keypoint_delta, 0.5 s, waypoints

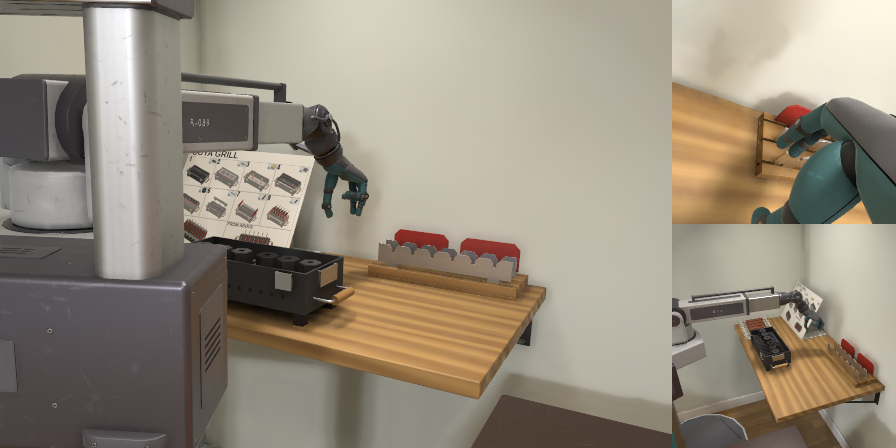R 24 266 1450, -3 100 0, 80 2 61, 61, tips 15 9 122, 24 85 123, 6 86 123, -8 31 78, -18 32 70. Base. Camera 427, 1 20 98, 100 -3 0

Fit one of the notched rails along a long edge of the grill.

R554501498530501514477498487t500512500i500483500m500481500r500500499l500500500 B500500500
